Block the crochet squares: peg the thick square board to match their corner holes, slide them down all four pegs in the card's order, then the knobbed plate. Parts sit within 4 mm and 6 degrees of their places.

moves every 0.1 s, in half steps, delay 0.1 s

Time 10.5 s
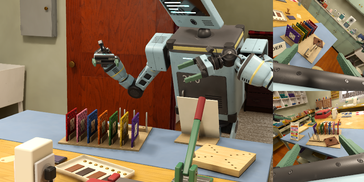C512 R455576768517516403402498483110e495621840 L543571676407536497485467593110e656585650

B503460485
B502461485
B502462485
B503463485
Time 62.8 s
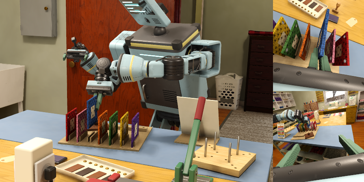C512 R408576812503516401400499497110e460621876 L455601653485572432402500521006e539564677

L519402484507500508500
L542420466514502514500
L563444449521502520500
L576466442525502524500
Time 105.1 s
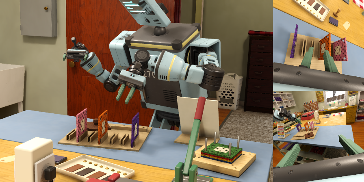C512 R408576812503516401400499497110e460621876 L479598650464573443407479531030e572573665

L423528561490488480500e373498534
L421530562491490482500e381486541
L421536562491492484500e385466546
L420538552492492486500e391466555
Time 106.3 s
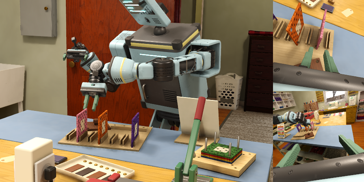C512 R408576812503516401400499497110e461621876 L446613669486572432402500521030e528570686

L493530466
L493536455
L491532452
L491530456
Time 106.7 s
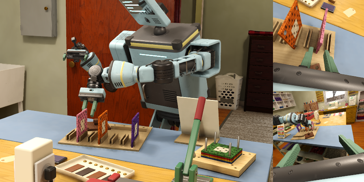C512 R408576812503516401400499497110e461621876 L445619660486572432402500521030e528573686

L491526463
L495516478
hold
hold
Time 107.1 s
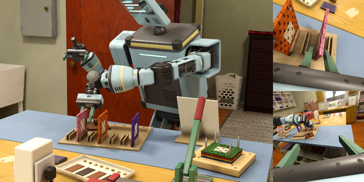C512 R408576812503516401400499497110e461621876 L443623655486572432402500521030e528575687

L500498500500500500470
hold
hold
hold
hold
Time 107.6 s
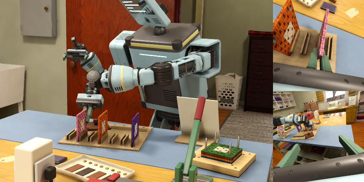C512 R408576812503516401400499497110e461621876 L443623655486572432402500521006e528575687

hold
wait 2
L500478500
L500450500
L499424498
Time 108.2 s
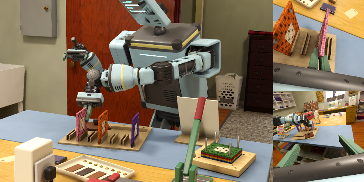C512 R408576812503516401400499497110e461621876 L443618655486572432402500521006e528572687

L500408500
L500396500
L503394497
L519406484502502506500
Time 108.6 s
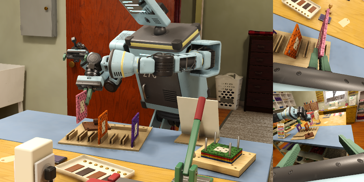C512 R408576812503516401400499497110e461621876 L444597655485572432402500521006e528561686

L539428469505504513500
L564462450507504519500
L577490441509506522500
L585502438512508523500
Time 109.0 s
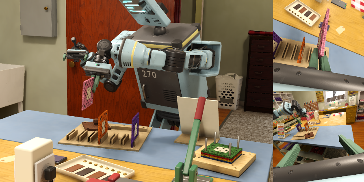C512 R408576812503516401400499497110e461621876 L456587646474573436404487524006e546559673

L585504442514508524500
L586504446515508526500
L587504448515508526500e629524472
L589502449517508526500e627520483
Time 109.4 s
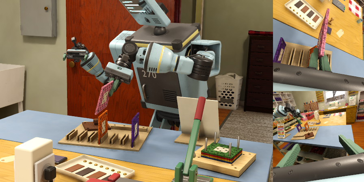C512 R408576812503516401400499497110e461621876 L474587634456572446410466527006e573565664

L590502451519508525500e623522496
L592504454519508527500e616522505
L592504454519508527500
L593506458521508526500
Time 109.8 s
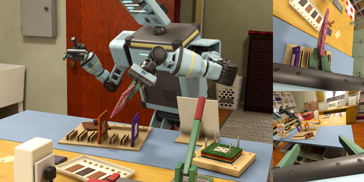C512 R408576812503516401400499497110e461621876 L494588624440569459420446526006e599569664

L595504462522508528500
L595506464522506528500
L596508466523506530500
L598508469523504530500
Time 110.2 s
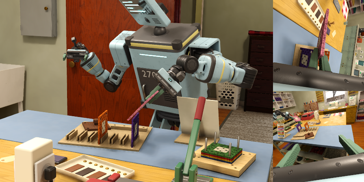C512 R408576812503516401400499497110e461621876 L514589615425560473435427520006e619573671

L598510471523504530500
L597512474521502530500
L598516476519502531500
L599518478516500530500
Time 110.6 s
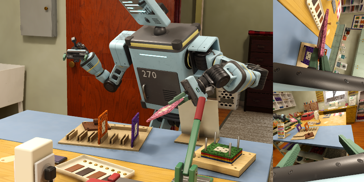C512 R408576812503516401400499497110e461621876 L536592609413545483453412508006e632575678

L599520478515498531500
L598524480513498532500
L596528481509496533500
L597532483503494535500
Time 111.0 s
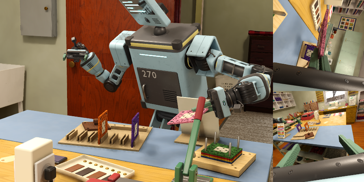C512 R408576812503516401400499497110e461621876 L557597604405526484474403499006e639576684

L597536483499494535500e507520512
L595540483497494531500e497526503
L586544483495494526500e483542496
L567544484496496517500
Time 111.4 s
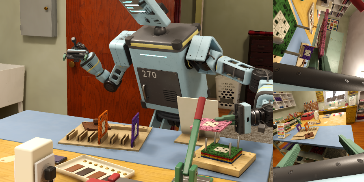C512 R408576812503516401400499497110e461622876 L578606600402504480496400500006e639582685

L548534485499498509500
L522520491
hold
hold
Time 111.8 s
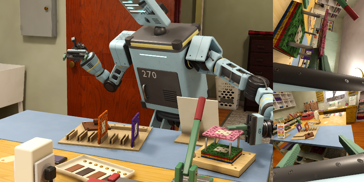C512 R408576812503516401400499497110e461621876 L584610598402500479500400500006e634587683

hold
L501510502
L501520502500502500500
L501524502
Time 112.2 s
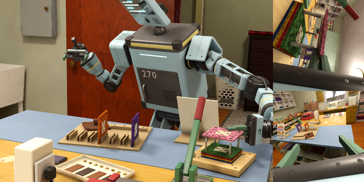C512 R408576812503516401400499497110e461621876 L584612598402500479500400500006e633589683

L500522500
L500522500
L498520501
L500512500
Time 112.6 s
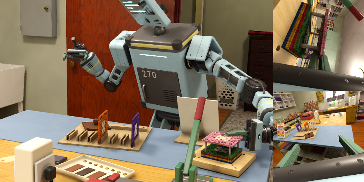C512 R408576812503516401400499497110e461621876 L584617598402500480500400500006e630591682

hold
hold
hold
L500500500500500500532
hold
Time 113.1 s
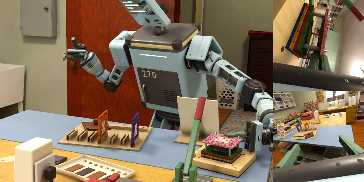C512 R408576812503516401400499497110e461621876 L584618598402500480500400500006e630592682

hold
hold
hold
hold
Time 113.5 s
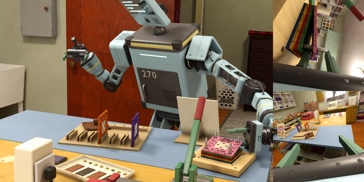C512 R408576812503516401400499497110e461621876 L584618598402500480500400500038e630592682

hold
hold
L514500518
L528496536
L542478550
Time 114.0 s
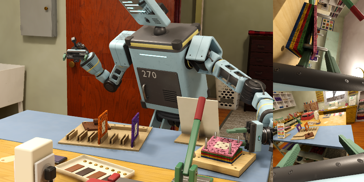C512 R408576812503516401400499497110e460621876 L586618601402500480500400500038e636590685

L537456550499500498492
L507438523496504491500
L472430490494510485500
L449436464492514480500
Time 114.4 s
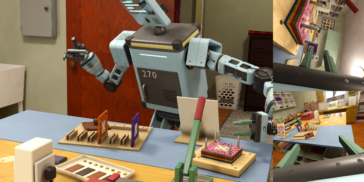C512 R408576812503516401400498497110e461621876 L590608608402504481495400502030e645577689

L439448456490514474500
L429452457489510472500
L422450467488506470500
L416452480488502466500
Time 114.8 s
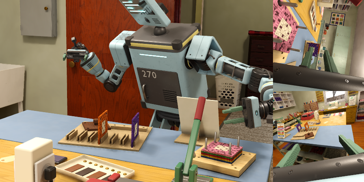C512 R408576812503516401400499497110e461621876 L576596599403521489478403510030e636578681

L413454492488500466500
L412460507488496466500
L412464518488492466500
L415470530488490466500
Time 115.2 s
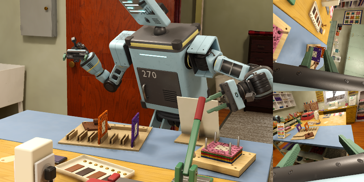C512 R408576812503516401400499497110e461621876 L557586599411544485454413518030e633573679

L419476539488490466500
L422484547488488466500
L425490554488488466500
L428496561488488466500
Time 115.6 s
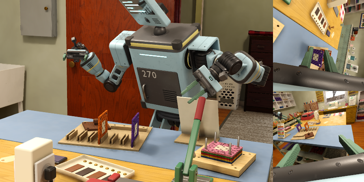C512 R408576812503516401400499497110e461621876 L540582608426562474433429520030e630570676

L433502564487488467500
L437512568487488468500
L443520573487488468500
L448528575485490467500
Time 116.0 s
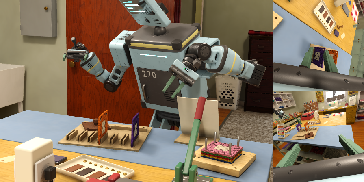C512 R408576812503516401400499497110e461621876 L525583623446575462416449520030e620569671

L453534575483492468500
L458544577481494469500e435504477
L464552577480494471500
L472560574478496472500
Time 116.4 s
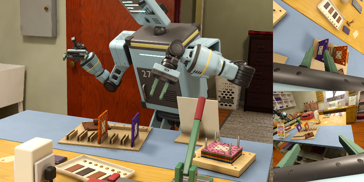C512 R408576812503516401400498497110e461621876 L516591640467579448406473520030e606571666

L477568572478498472500
L472570563479500474500
L461570552480500478500e413512492
L455558533486500486500e424492494
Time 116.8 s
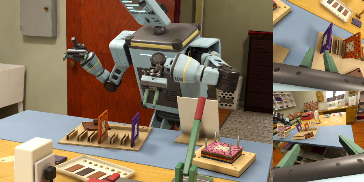C512 R408576812503516401400499497110e461621876 L510606654482574436402494521030e589576664

L457538511493500494500e445484496
L471520499e470488499
hold
hold
